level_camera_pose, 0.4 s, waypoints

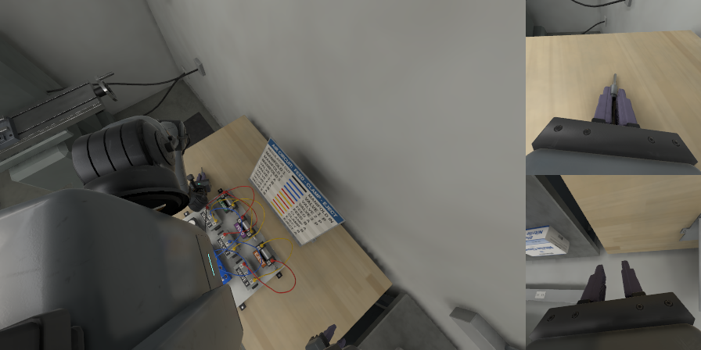R 233 749 -260, 63 73 26, -53 16 83, 31. L -323 944 359, -18 57 80, 98 0 21, 12. Base. Head 68 69. Camera 965, 0 93 36, 100 0 0
R558687185563573526447516583031 L419736340482557580598500521012 B500500500 E500500

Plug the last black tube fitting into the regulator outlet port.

R558687185563573526447515583031 L419731340482557580598500521000 E495500
